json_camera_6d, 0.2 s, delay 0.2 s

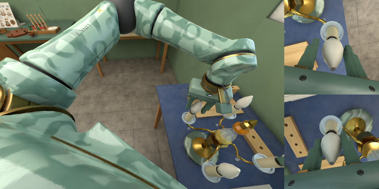R 421 186 295, -2 60 80, -100 6 -7, 33. L 207 52 403, 1 63 77, -93 -28 24, 45. Base. Head 34 52. Camera 630, 0 -61 -79
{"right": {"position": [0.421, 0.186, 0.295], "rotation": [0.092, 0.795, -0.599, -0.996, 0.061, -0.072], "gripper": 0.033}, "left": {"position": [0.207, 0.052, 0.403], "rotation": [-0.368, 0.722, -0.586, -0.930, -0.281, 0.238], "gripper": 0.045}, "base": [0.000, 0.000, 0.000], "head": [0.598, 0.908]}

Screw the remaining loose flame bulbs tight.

{"right": {"position": [0.421, 0.187, 0.295], "rotation": [-0.709, 0.557, -0.433, -0.705, -0.574, 0.416], "gripper": 0.000}, "left": {"position": [0.207, 0.053, 0.403], "rotation": [0.488, 0.671, -0.558, -0.872, 0.394, -0.290], "gripper": 0.045}, "base": [0.000, 0.000, 0.000], "head": [0.597, 0.908]}
